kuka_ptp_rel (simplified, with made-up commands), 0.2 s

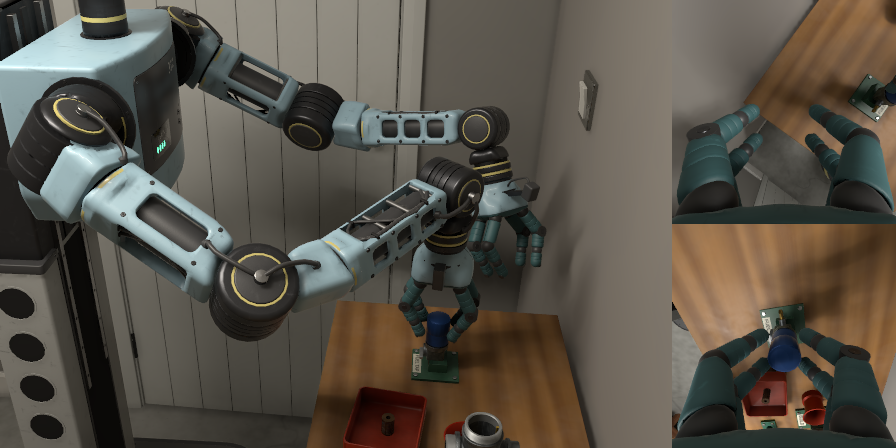R joints 55 21 -55 80 54 -102 56, 529 -115 81, 0 0 -100, 98 -20 0, 31, tips 19 -23 131, 19 23 131, -19 24 131, -19 -23 131. L joints 58 1 -34 50 44 -78 58, 650 23 103, 24 -39 -89, -84 -54 1, 51, tips 19 33 131, 19 -33 131, -19 -33 131, -19 33 131. Torso joints 664. Base. Camera 441 -991 720, -6 88 -48, 100 7 0

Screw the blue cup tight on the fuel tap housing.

R: PTP_REL {A1 1.75, A2 0.96, A3 -2.79, A4 -0.03, A5 2.32, A6 1.35, A7 -22.58}
R: GRIP(30.7)
L: GRIP(50.2)
